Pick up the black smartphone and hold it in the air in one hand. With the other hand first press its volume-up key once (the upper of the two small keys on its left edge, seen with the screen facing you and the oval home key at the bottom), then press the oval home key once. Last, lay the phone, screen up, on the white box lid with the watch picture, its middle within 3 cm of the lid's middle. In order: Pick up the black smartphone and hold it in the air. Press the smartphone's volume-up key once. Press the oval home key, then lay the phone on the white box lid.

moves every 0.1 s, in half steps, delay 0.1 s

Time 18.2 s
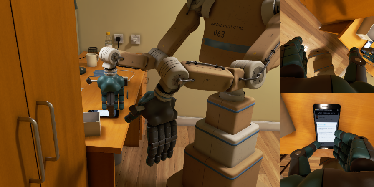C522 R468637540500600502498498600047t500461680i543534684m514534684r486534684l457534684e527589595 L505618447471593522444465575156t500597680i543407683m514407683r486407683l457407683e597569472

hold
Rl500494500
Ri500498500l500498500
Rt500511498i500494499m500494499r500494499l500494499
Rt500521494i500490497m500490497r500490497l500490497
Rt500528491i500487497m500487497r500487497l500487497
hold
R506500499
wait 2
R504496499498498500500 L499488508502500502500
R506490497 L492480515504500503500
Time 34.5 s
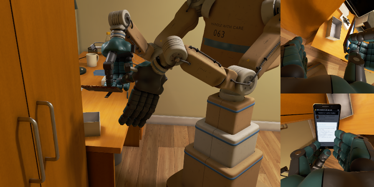C522 R475587496492586449526551582047t500462680i543535684m514535684r486535684l457535684e521580583 L489596475442577528473450582156t500597680i543407683m514407683r486407683l457407683e597580487

L502500498
L501506494
L501510490
L501512490
L503508492
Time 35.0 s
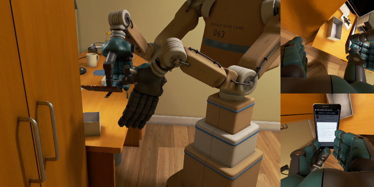C522 R475587496492586449526551582047t500462680i543535684m514535684r486535684l457535684e521580583 L488599473442577528473450582156t500597680i543407683m514407683r486407683l457407683e598580486

L505504495
L505502497t500499500
hold
hold
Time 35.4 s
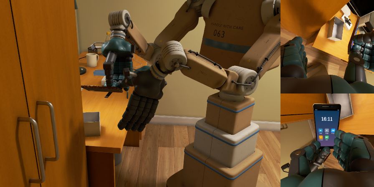C522 R475587496492586449526551582047t500462680i543535684m514535684r486535684l457535684e521580583 L488600473442577528473450582156t500598680i543407683m514407683r486407683l457407683e598580486

L504500499t500497501
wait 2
Lt500496502
L502500498
Lt500495503
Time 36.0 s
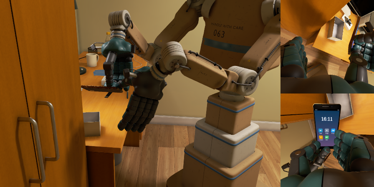C522 R475587496492586449526551582047t500462680i543535684m514535684r486535684l457535684e521580583 L488600472442577528473450582156t500599679i543407683m514407683r486407683l457407683e598580486

hold
L504498499t500494503
R504492501500500500500 Lt500493503
Lt500493503
